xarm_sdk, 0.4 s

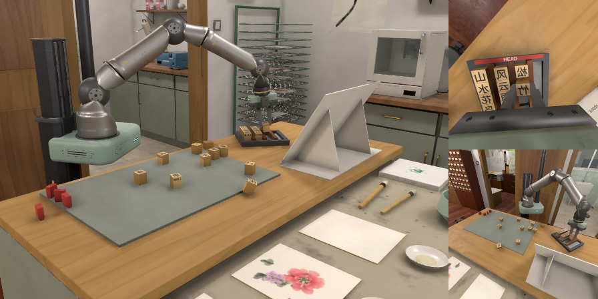R 653 265 73, 13 5 -99, 92 35 14, 27. Base. Camera 835 -1341 468, -21 93 -30, 98 22 1
arm.set_servo_cartesian([653.2, 264.9, 72.9, 171.9, 0.2, 111.0])
arm.set_gripper_position(208)
base.move(0.0, 0.0, 0.0)

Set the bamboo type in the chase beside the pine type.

arm.set_servo_cartesian([652.7, 266.0, 67.5, 175.6, 0.4, 110.6])
arm.set_gripper_position(0)
